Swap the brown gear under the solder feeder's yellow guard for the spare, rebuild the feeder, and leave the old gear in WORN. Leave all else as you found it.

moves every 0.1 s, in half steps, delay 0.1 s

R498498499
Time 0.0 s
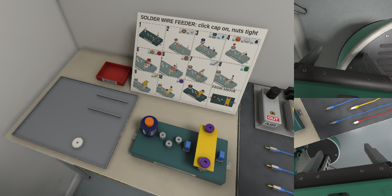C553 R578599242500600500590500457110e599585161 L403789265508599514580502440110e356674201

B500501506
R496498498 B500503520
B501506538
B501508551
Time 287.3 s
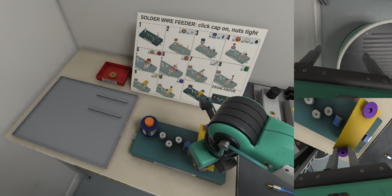C553 R528620285500600500595500531025e596562222 L384754258505599515591502459110e352640184

R496498498500590500500
R496498498500606500500
R496498498500610500500
R496498498500612500500e499500502
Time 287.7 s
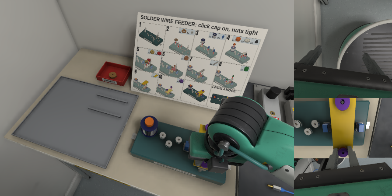C553 R528620285500600500593500463025e596563222 L384754258505599515591502459110e352639185

R496498498500612500500
R496498498500612500500
R496498498500612500500
R496498498500612500500e498500504
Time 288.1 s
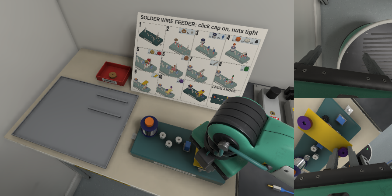C553 R528620285500600500536500407025e596564222 L384754258505599515591502459110e352639185

R496498498499612502500
R496498498499612502500
R496498498500614500500
R496498498500612500500
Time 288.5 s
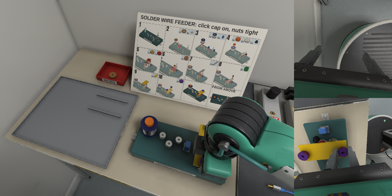C553 R528620285500600500454500411025e596564222 L384754258505599515591502459110e352639184

R496498500500610500500e502498501
R496498500500608500500
R496498500499594502500
R496498500499574502500
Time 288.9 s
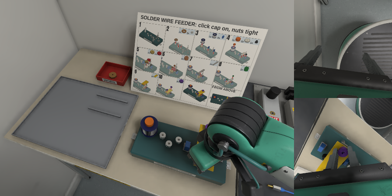C553 R528620285500600500404500472025e595565222 L384754258505599515591502459110e352639184

R496498498500554500500
R496498498500540500500
R496498498500538500500
R496498500500540500500
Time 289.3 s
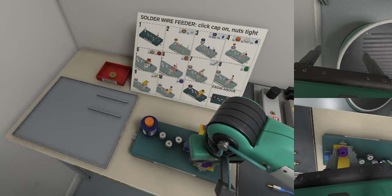C553 R528620285500600500400500507025e595565222 L384754258505599515591502459110e352639184

R496498500500542500500
R496498500500544500500
R496498498500544500500e499496502
R496498498500544500500
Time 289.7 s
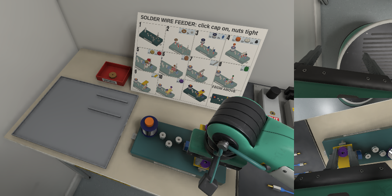C553 R528620285500600500409500542025e595565222 L384754258505599515591502459110e352639185

R496498498500544500500
R498498499500544500500
R496498498500544500500
R496498498500542500500
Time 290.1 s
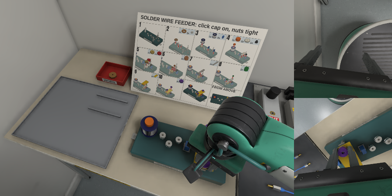C553 R528620285500600500427500569025e595566222 L384754258505599515591502459110e352639185

R496498498500532500500
R496498498500522500500
R496498498500516500500
R496498498500516500500
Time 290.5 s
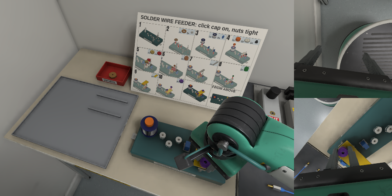C553 R528620285500600500444500583025e595566222 L384754258505599515591502459110e352639185

R498498499500498500500
hold
R498498499500496500500
hold
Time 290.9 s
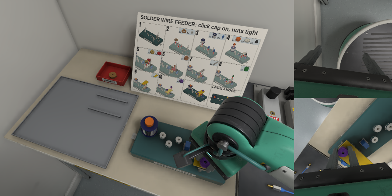C553 R528620285500600500445500583025e595566222 L384754258505599515591502459110e352639185

hold
R496498498500500500515
hold
hold
hold
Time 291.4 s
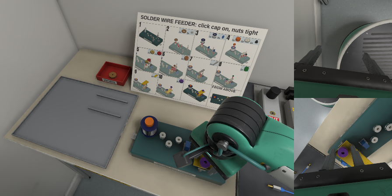C553 R528620285500600500445500583040e595566222 L384754258505599515591502459110e352639185

R499496497
R499484497
R498466499500500500540
R496438494500500500540
R494412484500500500540
